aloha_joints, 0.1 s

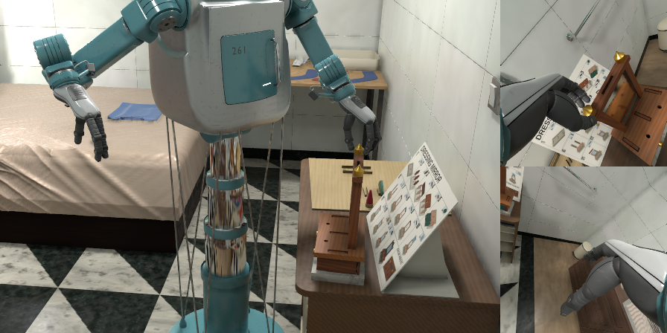R joints -43 33 71 123 76 -84 -21, 189 -541 395, -1 1 -100, 100 -1 -1, 96, tips 15 -12 123, 21 106 124, 4 106 125. L joints 25 19 -47 116 -2 -98 58, 428 114 309, 4 0 -100, -98 -20 -4, 30, tips 15 -24 125, 24 -69 126, 6 -69 125. Torso joints 554. Base. Camera 1310 -1065 832, -69 62 -38, 66 75 1
[0.445, 0.338, -0.814, 2.027, -0.030, -1.711, 1.019, 0.31, 0.015, -0.024, 0.125, 0.024, -0.069, 0.126, 0.006, -0.069, 0.125, -0.746, 0.569, 1.245, 2.149, 1.320, -1.459, -0.375, 1.00, 0.015, -0.012, 0.123, 0.021, 0.106, 0.124, 0.004, 0.106, 0.125, 0.554, 0.000, 0.000, 0.000]

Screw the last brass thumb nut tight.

[0.448, 0.323, -0.818, 2.016, -0.049, -1.733, 1.033, 0.31, 0.015, -0.024, 0.125, 0.024, -0.069, 0.125, 0.006, -0.069, 0.125, -0.746, 0.568, 1.245, 2.148, 1.321, -1.459, -0.376, 1.00, 0.015, -0.012, 0.123, 0.021, 0.106, 0.124, 0.004, 0.106, 0.125, 0.554, 0.000, 0.000, 0.000]
